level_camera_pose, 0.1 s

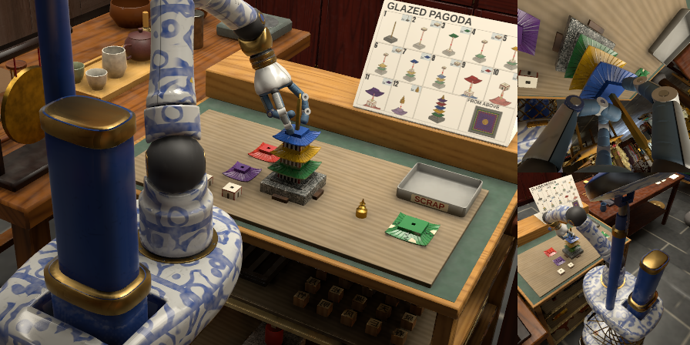R 106 800 1616, 42 87 -28, 75 -50 -43, 45, tips 0 16 116, 33 19 146, -33 18 147. Base. Camera 1777, 2 50 87, 100 -4 0
R526700654542587472575450457045t500500500i500500500m500500500 B500500500

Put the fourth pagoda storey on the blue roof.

R521695657t500500501
